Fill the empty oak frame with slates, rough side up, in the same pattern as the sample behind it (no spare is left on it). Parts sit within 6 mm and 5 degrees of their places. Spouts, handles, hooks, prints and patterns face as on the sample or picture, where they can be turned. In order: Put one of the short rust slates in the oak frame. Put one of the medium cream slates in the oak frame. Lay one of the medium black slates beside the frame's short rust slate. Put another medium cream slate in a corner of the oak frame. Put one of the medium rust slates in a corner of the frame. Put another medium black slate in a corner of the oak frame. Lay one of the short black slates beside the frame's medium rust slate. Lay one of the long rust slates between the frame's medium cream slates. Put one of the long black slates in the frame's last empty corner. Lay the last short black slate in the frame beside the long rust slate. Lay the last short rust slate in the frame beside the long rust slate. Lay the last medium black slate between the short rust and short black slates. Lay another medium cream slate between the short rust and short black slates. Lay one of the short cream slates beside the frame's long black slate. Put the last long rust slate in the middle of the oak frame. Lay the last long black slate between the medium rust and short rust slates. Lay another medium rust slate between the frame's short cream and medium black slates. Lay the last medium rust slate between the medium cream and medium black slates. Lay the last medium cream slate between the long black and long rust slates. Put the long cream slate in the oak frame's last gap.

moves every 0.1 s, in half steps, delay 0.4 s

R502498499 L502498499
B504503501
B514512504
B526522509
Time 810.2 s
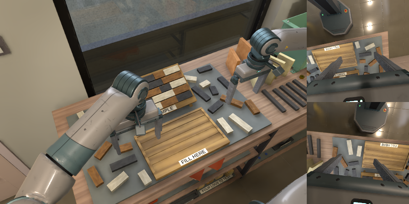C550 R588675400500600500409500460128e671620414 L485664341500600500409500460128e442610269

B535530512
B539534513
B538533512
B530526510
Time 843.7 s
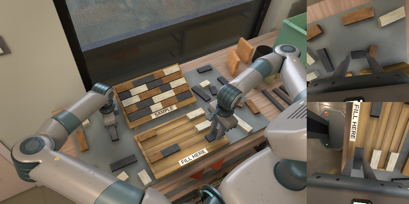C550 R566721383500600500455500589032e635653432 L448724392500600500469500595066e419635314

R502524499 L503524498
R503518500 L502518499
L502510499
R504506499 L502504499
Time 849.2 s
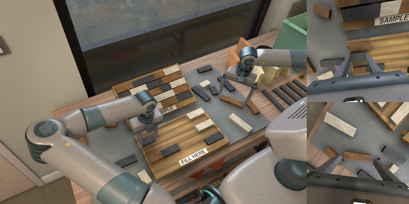C550 R601725442500600500415500552127e682649416 L489722377500600500589500545057e425633325

R500520497 L498518497
R500512497 L498510497
hold
L498502497
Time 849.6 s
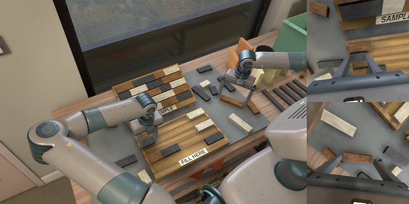C550 R601730442500600500415500552127e681651416 L490726377500600500589500545057e425636326

hold
hold
L500498497500500500513
hold
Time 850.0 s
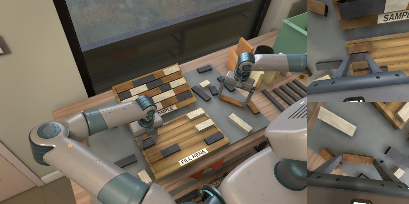C550 R601732442500600500415500552127e681652416 L489728377500600500589500545057e425637326

hold
hold
R500494497 L499496498
R500480497 L499482498
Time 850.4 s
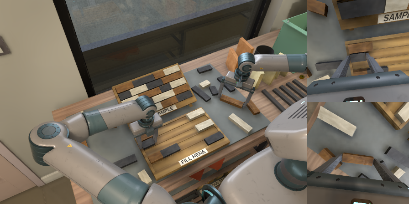C550 R601732442500600500415500552127e681652416 L489728377500600500589500545070e425637326

R499464498 L499464498
R499448498500504500500 L498450497
R499444498500512500500 L495444494
R497452500499526498500 L490454490
R496466501499538498500 L485466484500502500500
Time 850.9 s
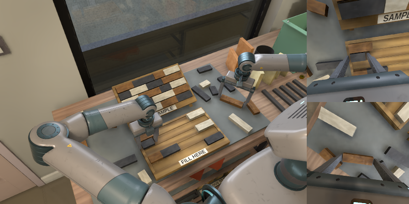C550 R601730442500600500415500552127e681651416 L489726377500600500589500545070e425636326

R492478503500546500500e486492508 L477480480
R490488503500550500500e486494508 L472488474
R490494503500552500500e485492509 L468494472
R490496503500552500460e486498508 L467498470500500500540
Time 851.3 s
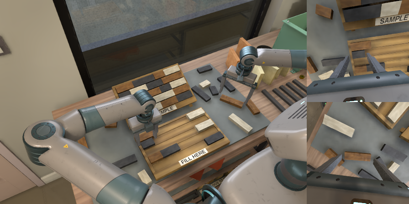C550 R600722442500600500421500562127e681649416 L488718376500600500589500545070e424631323

R490498503500552500460 L464500470500500500540
R491496505500552500460 L467498470500502500540e484496459
R491498505500552500460 L467498470500502500517
R491498505500552500460 L467498470
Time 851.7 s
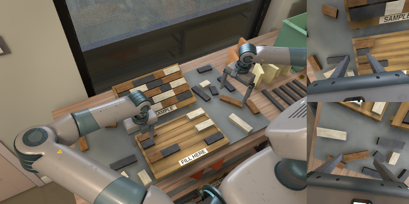C550 R599721443500600500443500582125e680647417 L483717372500600500590500544082e421631317

R488498504500550500500 L467498470
R488498504500550500500 L464500470
R488498504502550499500 L465502471
R491500505502552499500 L465504471
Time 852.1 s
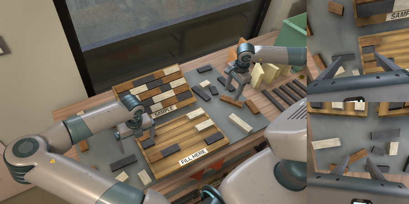C550 R597721444500600499470501595047e678648418 L477717367500600500590500544127e418630309

R491502505501552502500 L467508470
R491506505501552502500e489498506 L467512470500502500500
R491508505500552500500e489502506 L467518470
R490508503500550500500e483504508 L468520472
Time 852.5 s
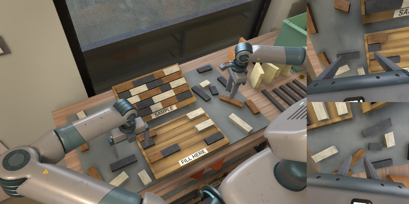C550 R595721445500600500498500600047e676649419 L471717363500600500590500543127e415631301

R491508502500550500500e485508507 L470520475
R494508502500548500500e491506505 L476518478
R497506502500540500500 L483514485
R498504501500526500500 L491510489
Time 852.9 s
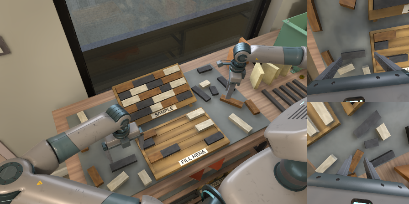C550 R594722446500600500528500596047e675649420 L466720358500600500590500543127e413633294

hold
hold
R502498499502502499500
hold
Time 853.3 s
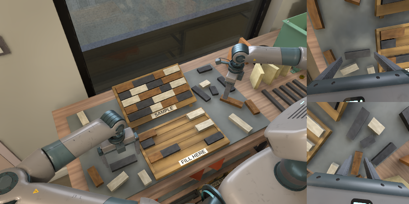C550 R593724447500600499550501587047e674650420 L462723356500600500590500543127e412635290

hold
hold
R500506497
R500516497501500502500
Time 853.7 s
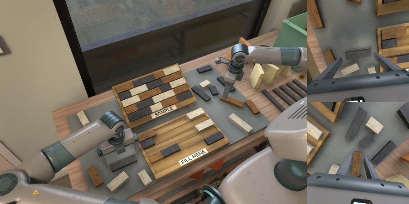C550 R593724447500600500552500585047e673650420 L462723355500600500590500543127e412635290

R500528497
R502532499
R502532499
R500528500
R499520498
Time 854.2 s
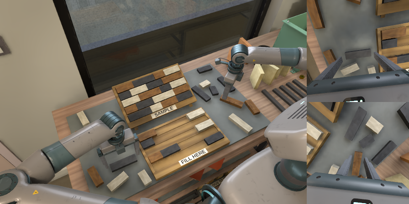C550 R593725447500600500552500585047e674651420 L462723355500600500590500543127e412635290

R500512497
hold
hold
hold
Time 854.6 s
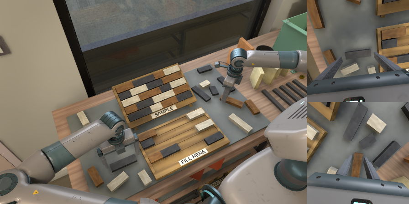C550 R593731447500600500552500585047e673653420 L462723355500600500590500543127e412635290

R499482498
R499464498
R500448500
R502444499
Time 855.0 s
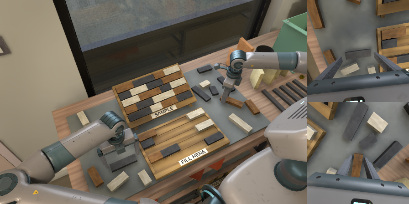C550 R593732447500600500552500585047e673653420 L462723355500600500590500543127e412635290

R500454500
R497470500
R497490500
R497502500
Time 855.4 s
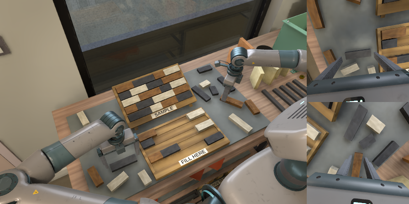C550 R593725447500600500552500585047e674651420 L462723355500600500590500543127e412635290

R498508501
R500508500
R499506498
hold
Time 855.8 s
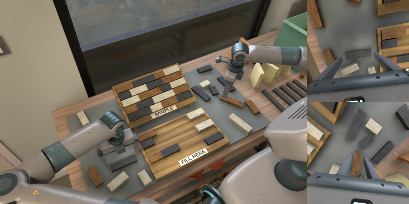C550 R592722447500600500552500585047e673650421 L462723355500600500590500543127e412635290

R500500497
hold
hold
hold
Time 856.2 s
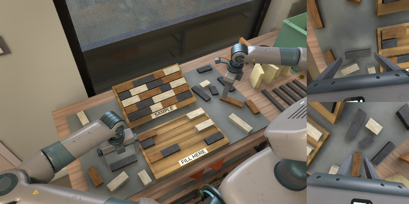C550 R592724447500600500552500585047e673650421 L462723355500600500590500543127e412635290

hold
R502498499
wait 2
R497508502
R491516505
R491528505
R494532502
R500532500500500500500e492508503
R502526499
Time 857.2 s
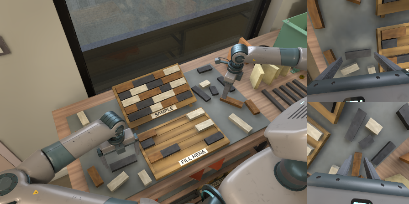C550 R592725448500600500552500585047e672651421 L462723355500600500590500543127e412635290

R502518499
R500510497
hold
R500502497
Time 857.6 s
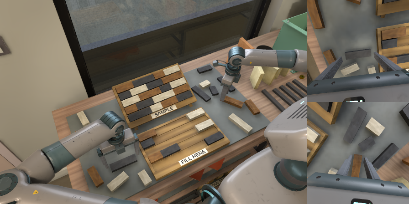C550 R591730448500600500552500585047e671653421 L462723355500600500590500543127e412635290

hold
hold
hold
R500498500500500500460
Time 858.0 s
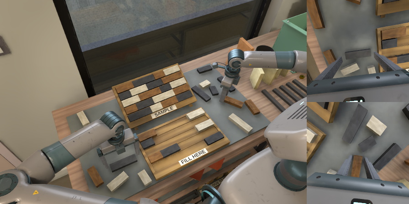C550 R591732448500600500552500585047e671653421 L462723355500600500590500543127e412635290

R500498500500500500460
R500498500500500500467
hold
R500494497
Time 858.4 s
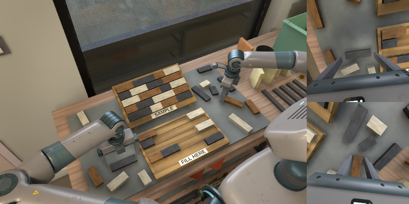C550 R591732448500600500552500585033e671653421 L462723355500600500590500543127e412635290

R500476497
R500454497
R496438495500496500500
R491432489500490500500
R475444474499476498500
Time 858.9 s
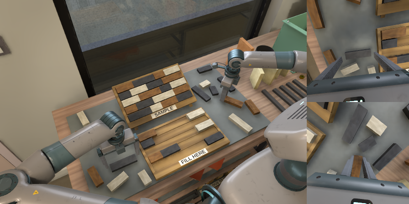C550 R591731448500600500552500585033e671653421 L462723355500600500590500543127e412635290

R455458459499464498500
R434474438500458500500
R418486424500454500500
R409492416500454500500e422496530
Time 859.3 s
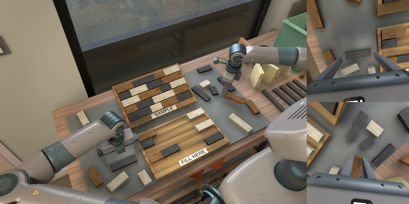C550 R589722447500600500548500588033e671649422 L462723355500600500590500543127e412635290

R406496411500454500500
R404498410498454501500
R404500410498454501500
R406502411498454501500
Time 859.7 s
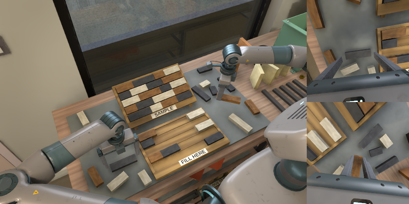C550 R577719436500600500524500597033e662649426 L462723355500600500590500543127e412635290

R406504411500454500500
R406506411500452500500
R408506414500452500500e381506509
R418506424500452500500e395502505
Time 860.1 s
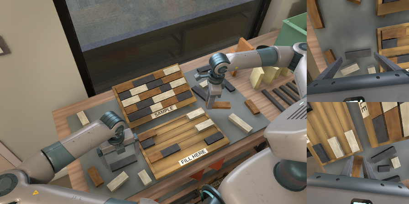C550 R561719421500600500498500600033e646649430 L462723355500600500590500543127e412635290

R434504438498456501500
R457504458498466501500
R475502474498478501500
L503498500
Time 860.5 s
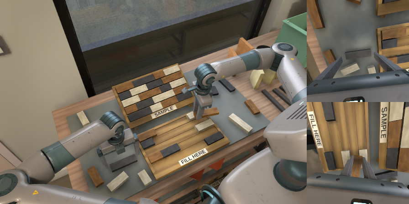C550 R546720408500600500471500596033e626650432 L462723355500600500590500543127e412635290

R495500494
R500498497500498500500
hold
hold
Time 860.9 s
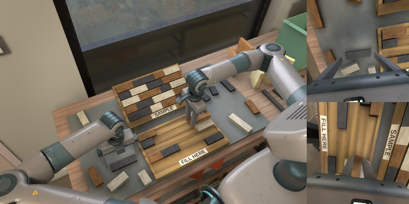C550 R539721402500600499456501590033e619651432 L462723355500600500590500543127e412635290

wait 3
R503498500
hold
hold
R503506500 L502506499
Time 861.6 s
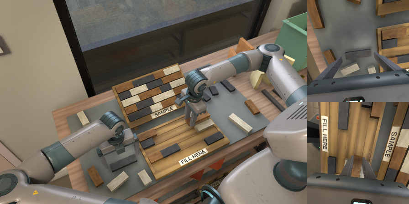C550 R539721402500600499455501589033e618651432 L462723355500600500590500543127e412635290

R503514500 L502516499
R502522499 L502528499
R502526499 L502536499
R503528498 L502536499
R504526499 L502532499
R506518501503500500500 L502522499
R506510501 L503512500
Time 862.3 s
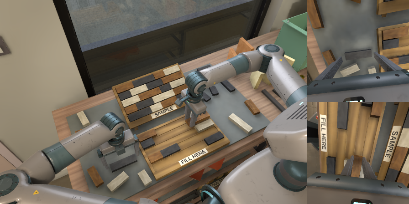C550 R539723402500600499455501589033e619653432 L462726355500600500590500543127e412638290

hold
R503500500500500500500
hold
L502498499
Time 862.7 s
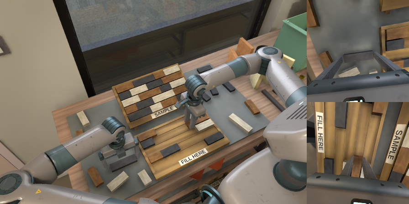C550 R540728402500600500455500589033e619655432 L462732355500600500590500543127e412640291

hold
hold
hold
hold
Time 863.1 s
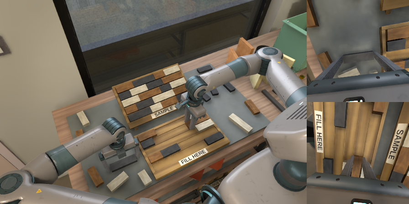C550 R540728402500600500455500589033e619655432 L462732355500600500590500543127e412640291

L504498499
L506498501
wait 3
R503498498500500500513 L503498498500502500460
L503498498500502500460
L502498499500500500460
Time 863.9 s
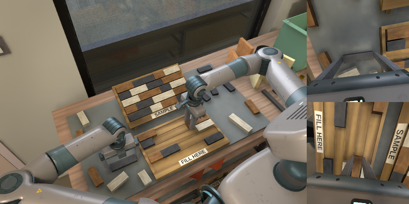C550 R540728402500600500455500589033e619655432 L462732356500600500590500543127e412640291

L502498499500500500490
R502496499 L502494499500500500490
R503482500 L502476499500500500490e501482502
R503464500 L503454500
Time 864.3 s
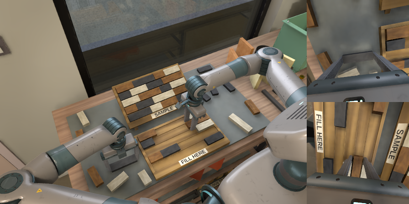C550 R540728402500600500455500589046e619655432 L462732355500600500591500542118e412640291

R505446504500496500500 L504438499
R509440508500490500500 L512432499
R519442521500476500500 L522442498
R530450535500466500500 L534458499498500501500
R543460552500458500500 L547474499
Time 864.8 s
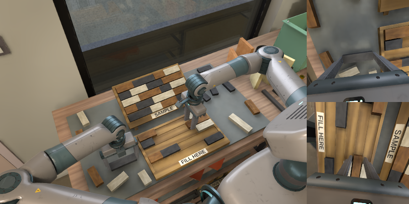C550 R540724402500600500455500589046e619653432 L462727356501600500591499542118e412637291

R553468568500454500500 L559486497
R559474576500452500500 L566492497500498500500
R560478577500452500503e572484495 L569496497
R561484579500454500500e571484493 L570498496
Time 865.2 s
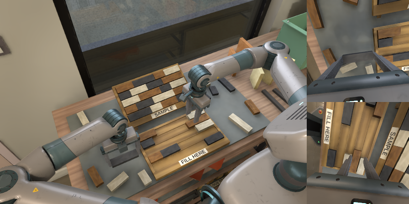C550 R544715407500600500441500581046e625647433 L467719355500600500591500542118e413633293

R561488579500454500500 L570498496
R561492579500454500500 L570498496
R560496577500452500500 L569498497e526492566
R560504577503452500500 L569498497
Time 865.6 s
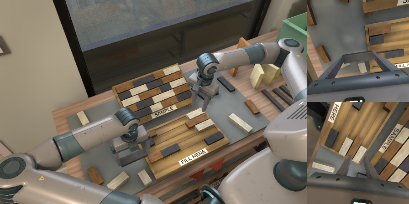C550 R553712420500600500421500562049e637644432 L477718355500600500590500543118e415632301

R560512577503452500500 L569500497500498500500
R561522579502454499500 L568502496
R561528579500454500500 L568504496
R561536579500454500500 L568506496
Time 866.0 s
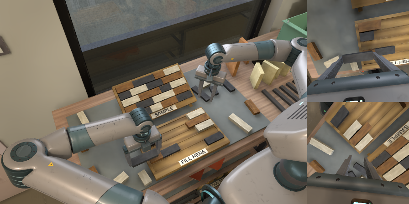C550 R563711433500600499408500538049e648644430 L489718355500600500590500543118e419631312

R561542575502452499500 L566506497
R553544565502452499500 L559506497
R542540554503454500500 L549506498
R528532536503464500500 L533504497
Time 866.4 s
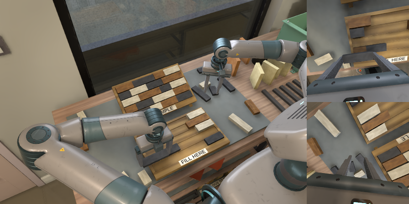C550 R573715447500600499401500513049e656646428 L500719354499600500590501544118e424631323

R517522522503476500500 L519504495
hold
R503504500 L502500496500498500500
hold
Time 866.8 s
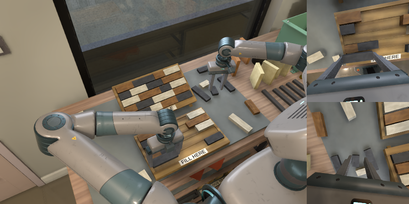C550 R581723457500600499401500487049e660649426 L509720354499600500590501544118e430633332

hold
hold
hold
hold
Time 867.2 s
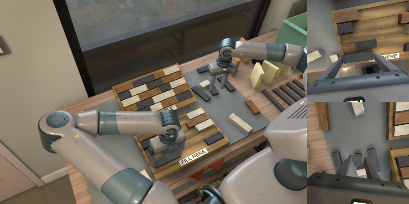C550 R582724458500600500402500482049e661650426 L510721354500600500590501545118e430633334

R499498498
R498496497 L498500497
hold
R498496497
hold
R499498498
hold
R499500498
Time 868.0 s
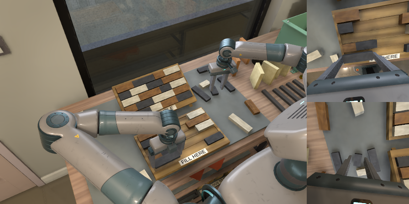C550 R581724458500600500402500482049e660650426 L509721354499600500589501545118e430633333

R500506497 L500504497
R500516497 L500512497
R500524497 L499522498
R500530497 L499528498
R499528498 L499528498
R499524498 L499524498
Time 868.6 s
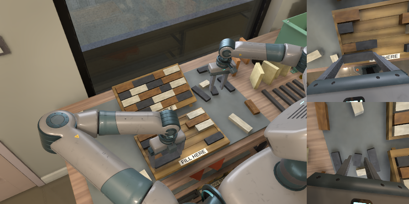C550 R581725458500600500402500482049e660651426 L509721354499600500589501545118e430634333

R500516497 L498518497
R500510497 L498510497
Re494498502 L498504497
R499500498
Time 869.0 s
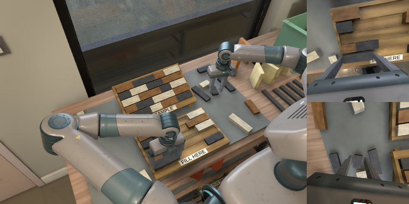C550 R581730458500600500402500482049e660653426 L509726354500600500589501545118e430638334

hold
hold
hold
R500498497500500500460 L500500497500500500510
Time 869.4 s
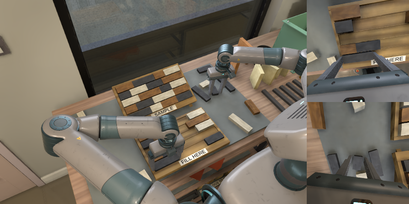C550 R581732458500600500402500482049e660653426 L509728354500600500589500545118e430639334

R500498497500500500460
R500498497500500500460
hold
R500486497 L499490498
R500466497 L499472498
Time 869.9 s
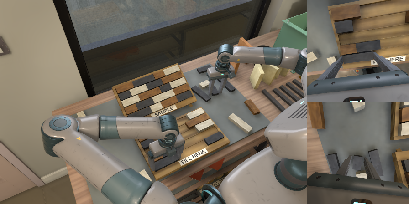C550 R581732458500600500402500482033e660653426 L509728354500600500589500545128e430639333

R496444495500502500500 L496456498502498499500
R495432491500506500500 L490446497502494499500
R487434480499516498500 L474448500500486500500
R476448463499528498500 L451458502500474500500
R463466443499538498500 L423474509500466500500e457476422
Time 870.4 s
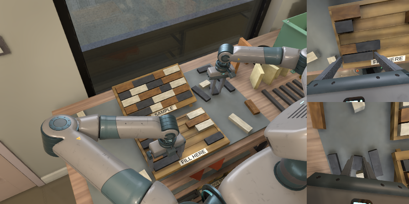C550 R581728458500600500402500482032e660651426 L509725354500600500589500545128e430637333

R450482422500544500500 L397486514500460500500
R442490409500546500500 L380492525500460500500
R438494401500548500500e457498513 L373496533500460500500
R437496399498548501500 L374498543501460502460
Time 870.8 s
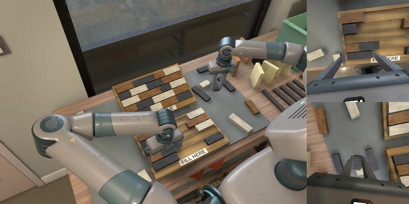C550 R579720454500600500400500492032e659648427 L504718354500600500585500553128e425631325

R438498401498548501500 L377498550501458502460
R438498401498546501500 L381498559501458502460
R438498401500546500500 L386498568501458502460
R438500401500548500500 L393500578500460503469e501500504
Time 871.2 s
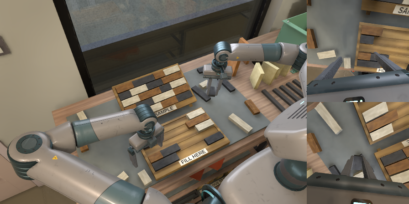C550 R568718438500600500402500522032e653647429 L482717360501600500568500573119e417631308

R438500401498548501500 L400502586500460503500
R438502401498548501500 L407506595501460502500
R438504401498546501500 L415512602501458502500
R438504401500546500500 L422516609501458502500e524514567
